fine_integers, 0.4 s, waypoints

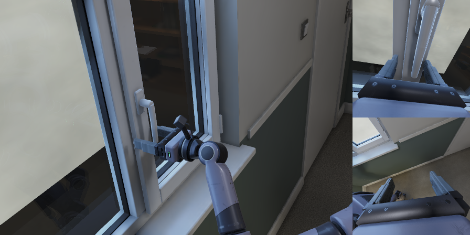R 349 -185 1373, 54 42 -73, 57 -82 -5, 94. L 408 713 1264, 69 72 -3, 72 -69 -3, 68. Camera -493 747 1843, 85 -11 -51, -19 -98 -10
34878,-18481,137287,-25814,-7810,-9895,9400,40808,71310,126430,-17721,-7306,-17056,6826

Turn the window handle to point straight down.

34839,-18430,137304,-25814,-7814,-9900,9400,35972,66345,126571,-17682,-7213,-17039,9400
